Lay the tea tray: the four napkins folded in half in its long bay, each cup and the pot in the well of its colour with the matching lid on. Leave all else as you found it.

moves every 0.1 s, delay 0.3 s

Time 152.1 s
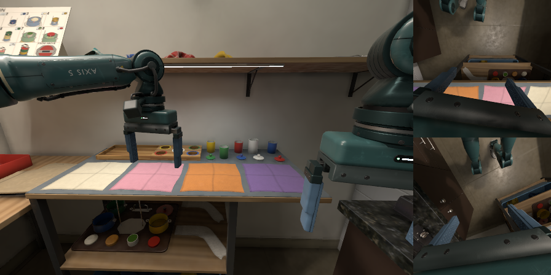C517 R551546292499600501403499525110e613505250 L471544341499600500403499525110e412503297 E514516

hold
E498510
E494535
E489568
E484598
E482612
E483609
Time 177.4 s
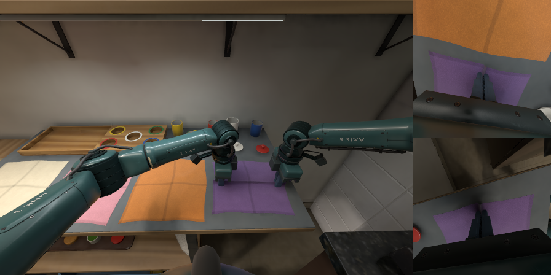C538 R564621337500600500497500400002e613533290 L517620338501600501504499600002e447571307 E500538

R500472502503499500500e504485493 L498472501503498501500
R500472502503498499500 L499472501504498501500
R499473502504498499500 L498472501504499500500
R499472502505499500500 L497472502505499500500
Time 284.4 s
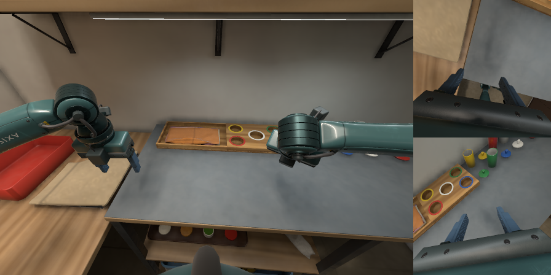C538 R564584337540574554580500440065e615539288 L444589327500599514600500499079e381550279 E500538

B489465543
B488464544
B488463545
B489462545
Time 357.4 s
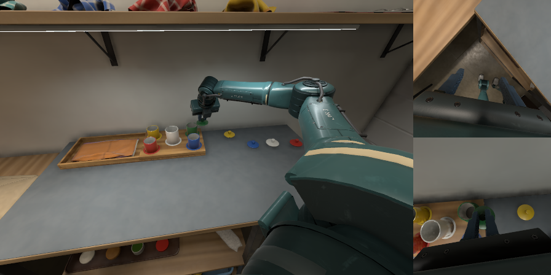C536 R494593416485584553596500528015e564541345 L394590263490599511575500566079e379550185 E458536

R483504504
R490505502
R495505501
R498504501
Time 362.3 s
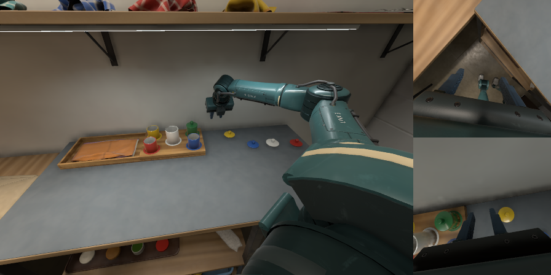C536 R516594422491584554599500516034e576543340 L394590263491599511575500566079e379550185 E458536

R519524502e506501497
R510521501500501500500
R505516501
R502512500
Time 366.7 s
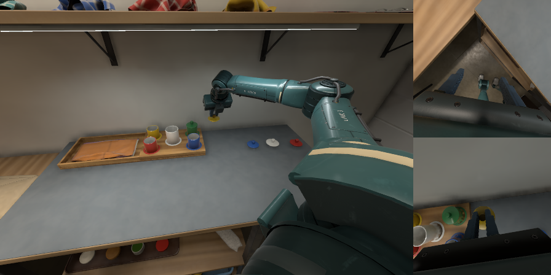C536 R505588418486584553597500525015e571539343 L394590263490599511575500566079e379550185 E458536

R457498494501494500500
R457498494501494500500
R458500494500494501500
R458502496500493501500
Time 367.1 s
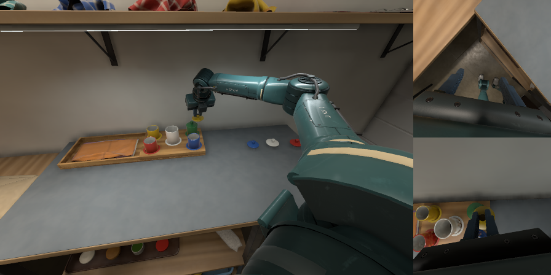C536 R489587415482584551594500533015e561539346 L394590263490599511575500566079e379550185 E458536

R458504499500493500500
R458505501500494500500
R464505502500495500500
R473505503501496500500
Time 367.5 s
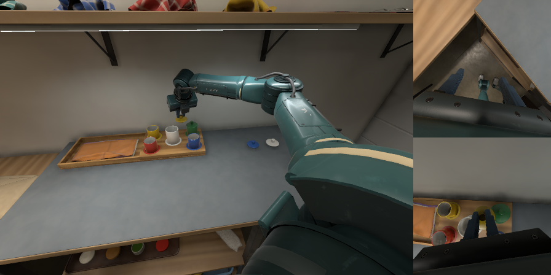C536 R467587413476584549590500543015e543540348 L394590263490599511575500566079e379550185 E458536

R481504503
R487503502500498501500
R493501501
R498500500
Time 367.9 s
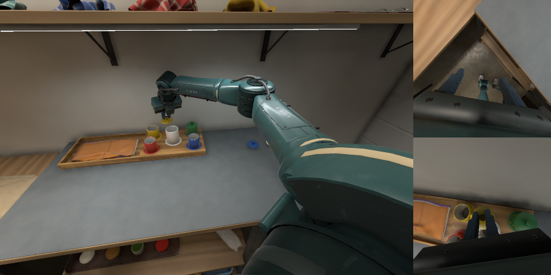C536 R453590414473584547587500549015e530541347 L394590263490599511575500566079e379550185 E458536

hold
hold
R496500500
R491500499
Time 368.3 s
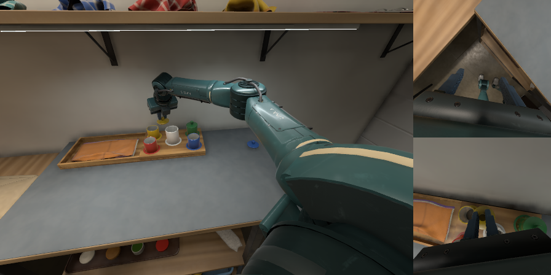C536 R450590414472584547586501551015e529542347 L394590263490599511575500566079e379550185 E458536

R485501497
R482503497501500499500
R481505497
R482506497
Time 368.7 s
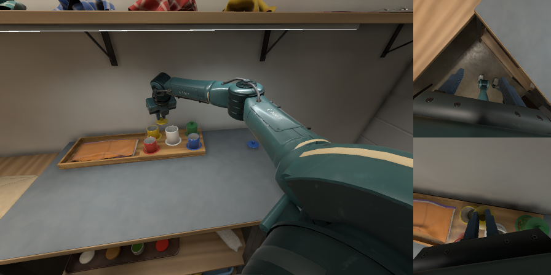C536 R448590414472584547586501551015e525542346 L394590263490599511575500566079e379550185 E458536

R486507498
R490508498
R494507499
R497505500
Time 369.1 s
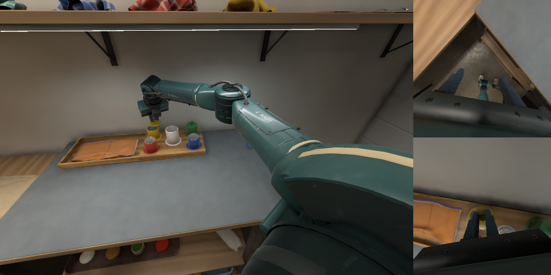C536 R439593413473584547586500551015e516544344 L394590263490599511575500566079e379550185 E458536

hold
hold
R500500500
hold
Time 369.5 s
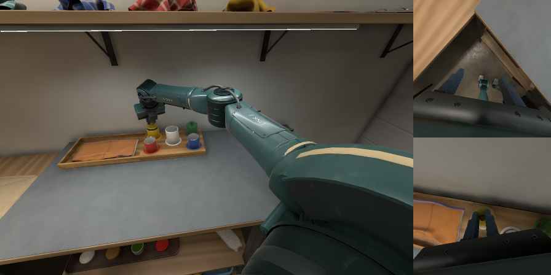C536 R437596412473584547586500551015e514545343 L394590263490599511575500566079e379550185 E458536

hold
R500501500
R499503499
R499504499
R500504500
R500504500
R500504500
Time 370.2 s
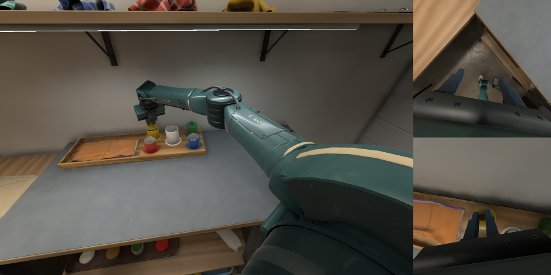C536 R437597412473584547586500551015e514545343 L394590263491599511575500566079e379550185 E458536

R500504500
R500504500
hold
hold
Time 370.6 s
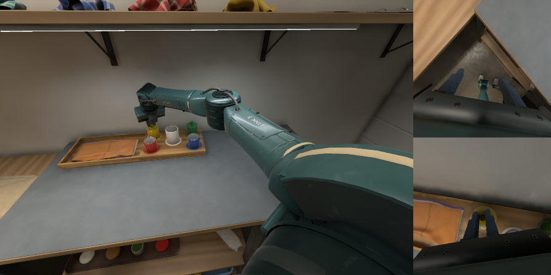C536 R437599412473584547586500551015e513546343 L394590263491599511575500566079e379550185 E458536

R500501500
R500500500500500500513
hold
hold
hold
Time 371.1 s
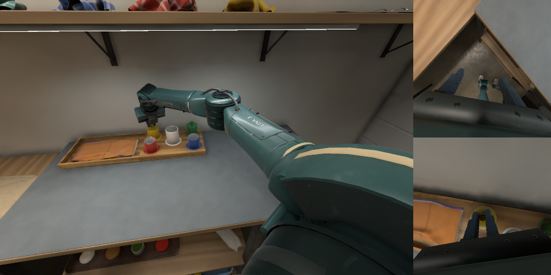C536 R437599412472584547586500551015e513547343 L394590263490599511575500566079e379550185 E458536

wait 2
R500489500
R503479499500501500503
R517477494499502500500
R531482489499504500500e543484512
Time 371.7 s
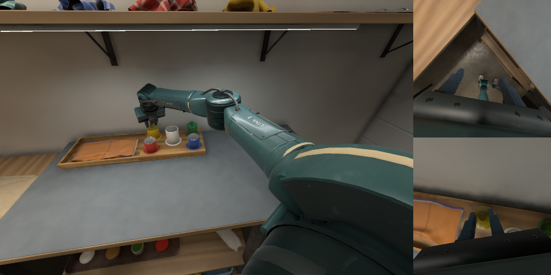C536 R437599412473584548586500551028e513547343 L394590263491599511575500566079e379550185 E458536

R542488487500505500500e550486512
R547494486500506499503e553489507
R549498487500506500500
R549499488499506500500
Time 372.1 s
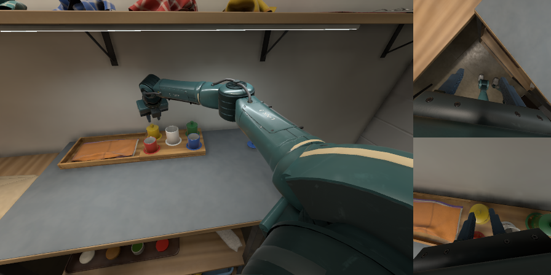C536 R446589409474584548588500547031e530540347 L394590263491599511575500566079e379550185 E458536

R550500491499507499500
R550501494499507499500
R550502496499507500500
R551503497500507500500
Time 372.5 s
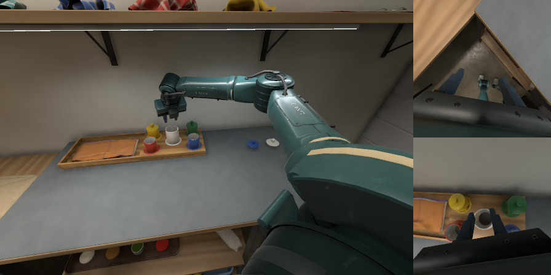C536 R467587404479584551592500539034e551537347 L394589263491599511575500566079e379550185 E458536

R551504497500507500500
R550504498499507500500
R550504499499507500500
R550505500500507499500
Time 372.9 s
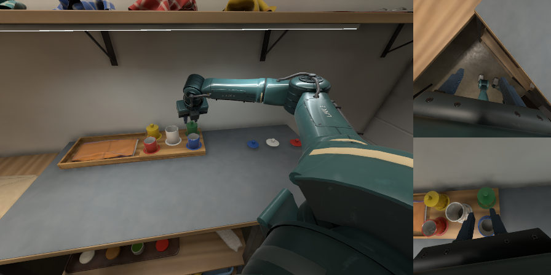C536 R490588402485584553596500528034e570539343 L394590263491599511575500566079e379550185 E458536

R550506500500507499500
R549506500500507500500
R550506501500507500500
R550507502499507500500
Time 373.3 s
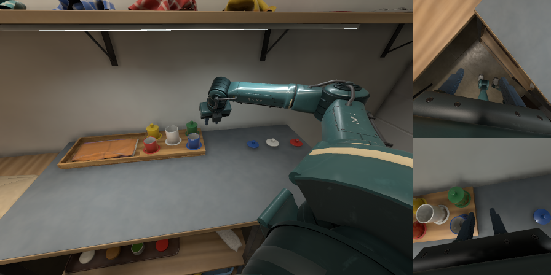C536 R512590402490584554598500518034e586542335 L394590263491599511575500566079e379550185 E458536

R550507503499506500500
R549507503500506499500
R550507503500507499500
R549506504500507500500
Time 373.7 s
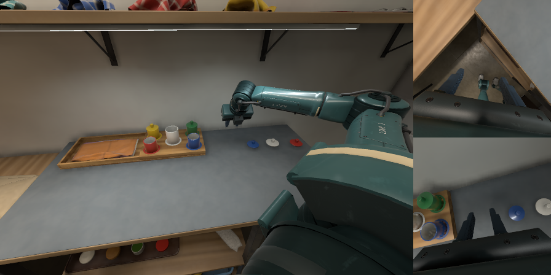C536 R531593402495584554600500509034e595543327 L394590263491599511575500566079e379550185 E458536

R549507504500506500500e515505480 Le500500499
R549508504500506500500e513506481
R548511504500506500500e511504483
R545514504500506500500e508502487
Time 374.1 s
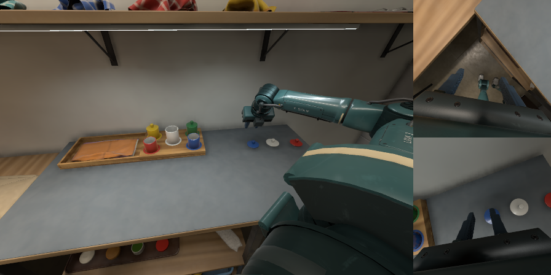C536 R554596404501584554600500499034e603544318 L394590263491599511575500566079e379550185 E458536

R534518503
R522520502
R512519501500501500500
R505514501
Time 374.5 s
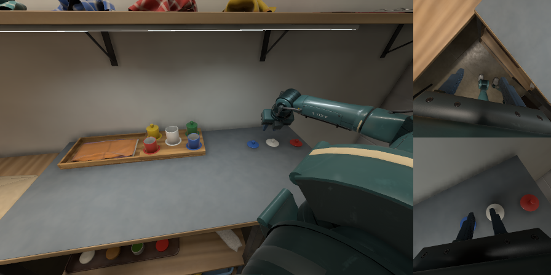C536 R577602406506584554599500489034e609546310 L394590263491599511575500566079e379550185 E458536

R501508500
hold
hold
hold
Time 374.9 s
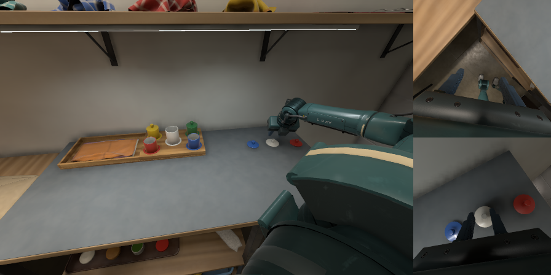C536 R581609406506584554599500488034e609546310 L394590263491599511575500566079e379550185 E458536

R500503500
R500506501500500500496
R500509501
R500510501
R499510500
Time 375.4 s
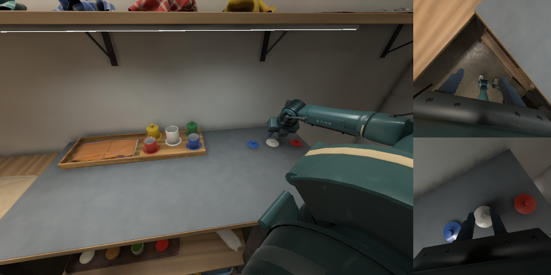C536 R582610406506584554599500488034e608546310 L394590263491599511575500566079e379550185 E458536

R499508500500499499500
R500506501
R501504500
R500502500
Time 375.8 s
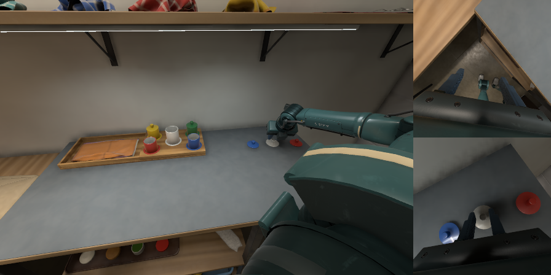C536 R581614406506584554599500488030e608546311 L394590263491599511575500566079e379550185 E458536

hold
R500500500
hold
R500500500501500500494
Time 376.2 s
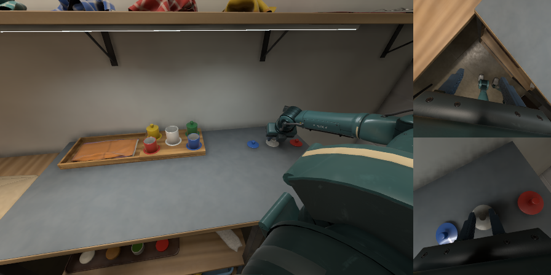C536 R581616407507584554599499489030e607546312 L394590263491599511575500566079e379550185 E458536

hold
R500500500500500500494
R500500500499500500494
R500500500500500500494
R500500500500500500494
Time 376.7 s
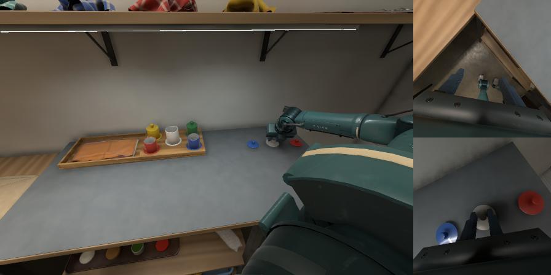C536 R581616407507584554599499489020e607546312 L394590263491599511575500566079e379550185 E458536

R500500500500500500494
hold
R500500500500500500495
R500500500500500500504
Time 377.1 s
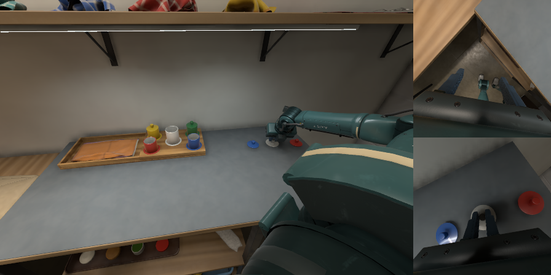C536 R581616407507584554599499489015e607546312 L394590263491599511575500566079e379550185 E458536

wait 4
R500491500
R499481500
R495470499500500501500e504503493
R489465499e503503495
R477469498500498500500e499500502
R466478497500496500500e495499508
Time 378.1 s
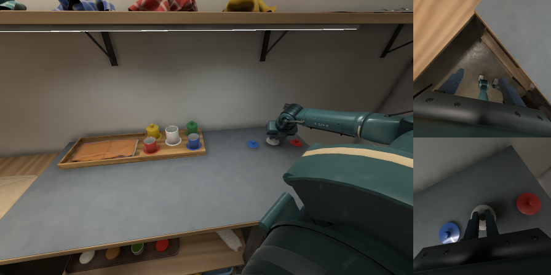C536 R581610406507584554599499489015e609546310 L394590263490599511575500566079e379550185 E458536

R460485497500495500500e493500511
R458489497500494500500
R458491497500494500500
R458492497500494500500
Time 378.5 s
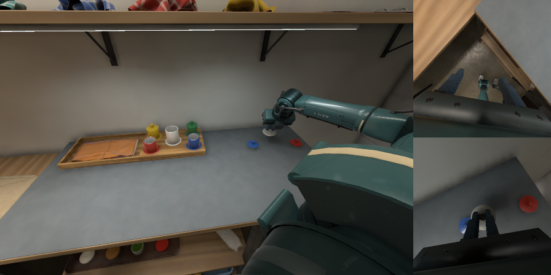C536 R569598405504584555600500493015e607546312 L394590263490599511575500566079e379550185 E458536

R457493497500494500500
R457493497500494501500
R458493498500494501500
R457493498500493500500
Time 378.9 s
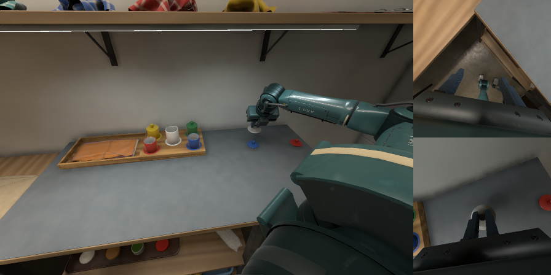C536 R551594404499584555600500502015e602545320 L394590263490599511575500566079e379550185 E458536

R457493498500493500500
R457493499500494500500
R458493501500494500500
R457494502500493500500
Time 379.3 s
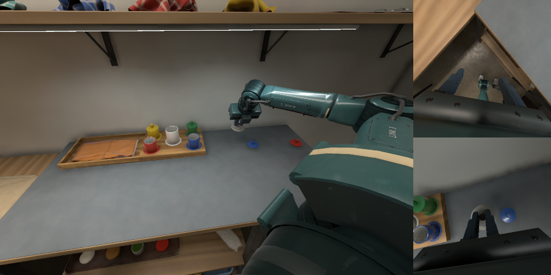C536 R531591403493584554599500512015e594543328 L394590263490599511575500566079e379550185 E458536

R457494502500493500500
R457495502500493501500e472491516
R458497502500493501500e472492515
R458497503500494500500
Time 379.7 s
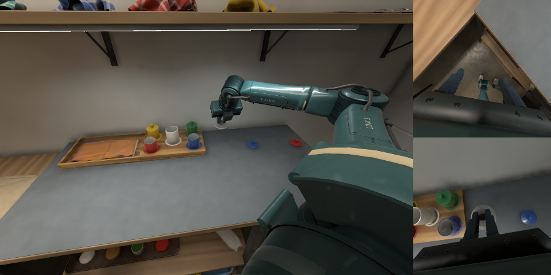C536 R512588403488584553598500522015e582541337 L394590263490599511575500566079e379550185 E458536

R457500502500494500500
R458501502501495501500
R465501502501496500500
R472501502500496500500
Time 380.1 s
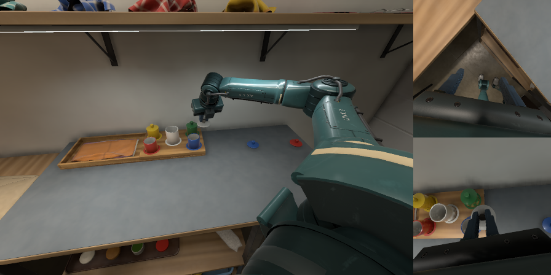C536 R493587404483584551595500531015e569539343 L394590263490599511575500566079e379550185 E458536

R480502501
R486502501
R493500500500499500500
hold
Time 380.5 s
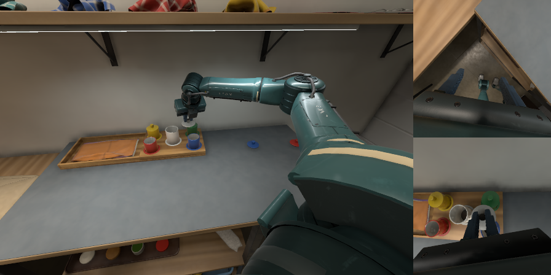C536 R479588405479584550593500537015e558539346 L394590263490599511575500566079e379550185 E458536

hold
R500500500
R499500500
R495500500
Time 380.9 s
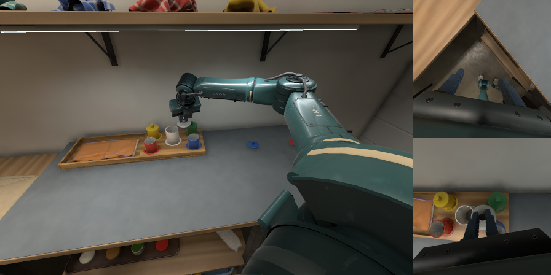C536 R476588405479584550592500538015e557539347 L394590263490599511575500566079e379550185 E458536

R491500500
R485501499
R481502498
R479503498501500500500
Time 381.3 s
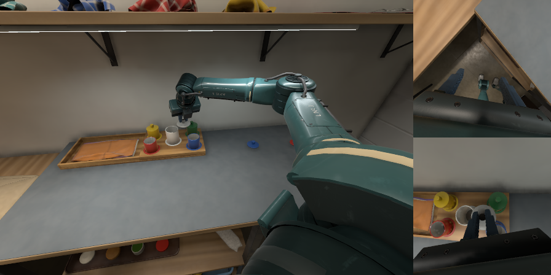C536 R475588405479584550592500538015e556539347 L394590263490599511575500566079e379550185 E458536

R481504498
R485506498e485498501
R488506498
R493505499
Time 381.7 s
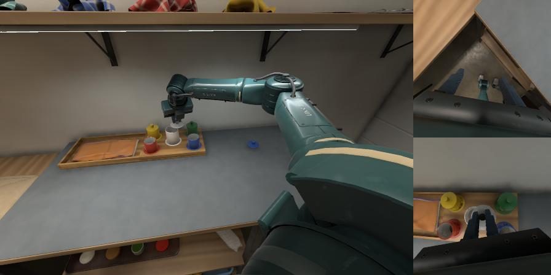C536 R466589404479584550592500538015e547539348 L394590263490599511575500566079e379550185 E458536

R497506500
hold
R499501500
hold
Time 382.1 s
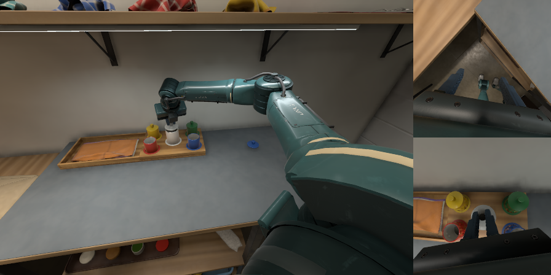C536 R462592404479584550592500538015e543539348 L394590263491599511575500566079e379550185 E458536

hold
R501501500
R501503499
R501504499
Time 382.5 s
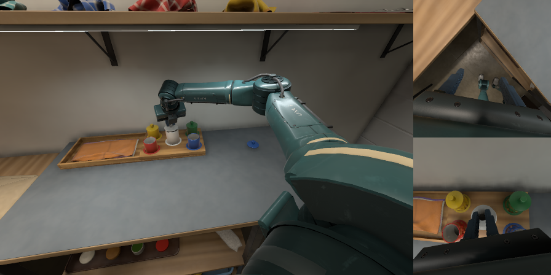C536 R461593404479584550592500538015e543539348 L394590263491599511575500566079e379550185 E458536

R500504500
R500504500
R500504500
R500504500
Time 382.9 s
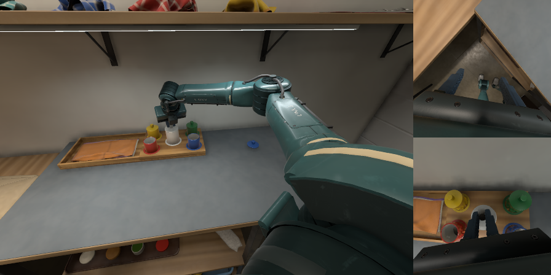C536 R462594403479584551592500538015e543540348 L394590263491599511575500566079e379550185 E458536

R500505500
R500506500
hold
hold
R500503500
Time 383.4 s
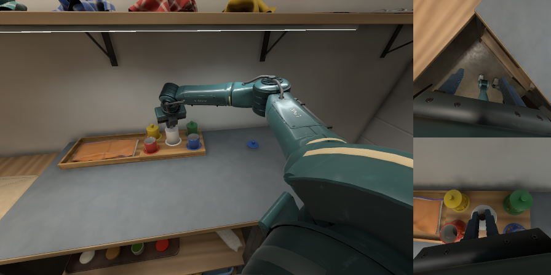C536 R462595404479583551592500538015e543540348 L394590263490599511575500566079e379550185 E458536

R500501500499500500513
R500500500
hold
hold
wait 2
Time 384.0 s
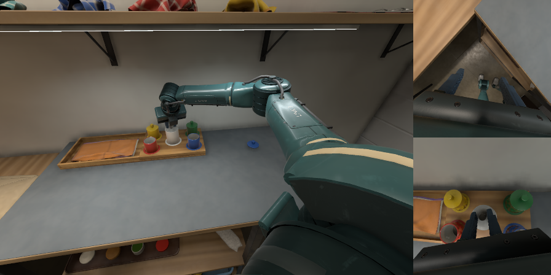C536 R462595404479584550592500538027e543540348 L394590262491599511575500566079e379550185 E458536

R500490500
R503481499500501500503
R517483496500502500500
R533491494500503499500
R543497494500504499500
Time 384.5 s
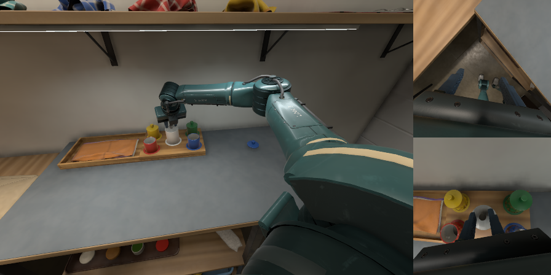C536 R462593403479584550592501538028e543540348 L394590263491599511575500566079e379550185 E458536

R546500494500505500500
R547502494500505500500
R546503494500505500503
R547503495499505500500
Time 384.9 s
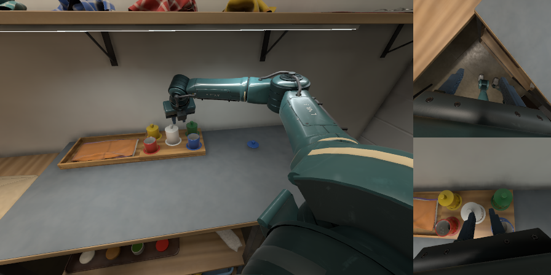C536 R477588401482584552594500533031e560538346 L394590263491599511575500566079e379550185 E458536

R548503497499505500500
R547503499500506499500
R547504501500506499500
R547505502500506500500
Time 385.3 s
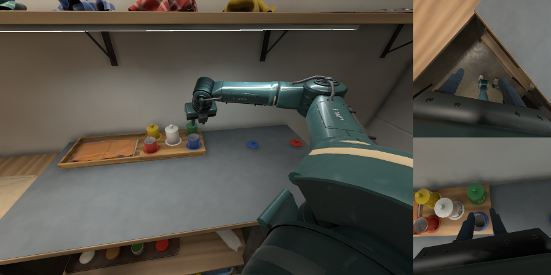C536 R498589399486584553597500526034e577540339 L394590263491599511575500566079e379550185 E458536

R548507503500507500500
R547508503499507500500
R546508504499507500500
R546510504500507500500
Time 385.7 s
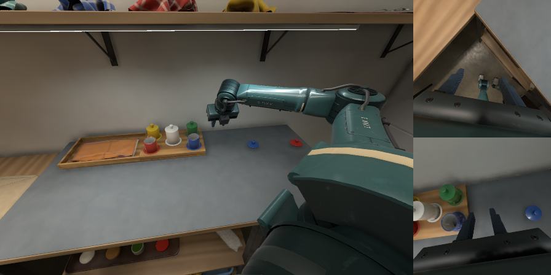C536 R519591399491584554599500517034e591543331 L394590263491599511575500566079e379550185 E458536

R546513504500506499500
R544516504500505499500
R541520504500505500500e513505483
R530522503e508505488
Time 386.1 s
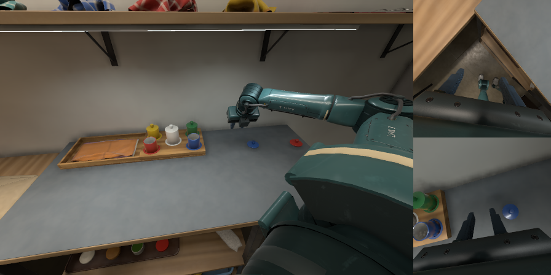C536 R540595401496584554600500506034e600544322 L394590263491599511575500566079e379550185 E458536

R519522502500501500500e503503493
R510518501
R505514501
R502508500
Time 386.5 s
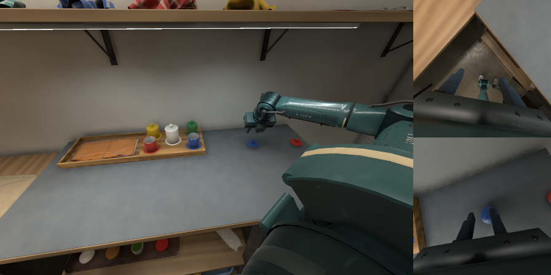C536 R555603402500584554600500501034e604545316 L394589263490599511575500566079e379550185 E458536

hold
hold
R500500500
hold
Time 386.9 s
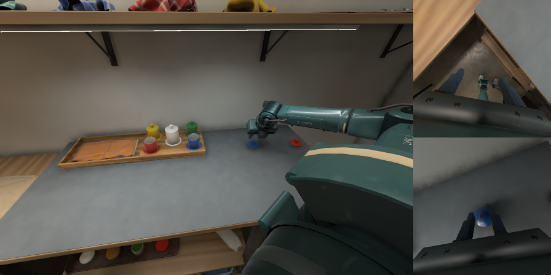C536 R557609403500584554600500501034e604545316 L394590263491599511575500566079e379550185 E458536

R500502500
R499504500
R499507501500500500497
R499511501
R499512500500500500496
R499510500
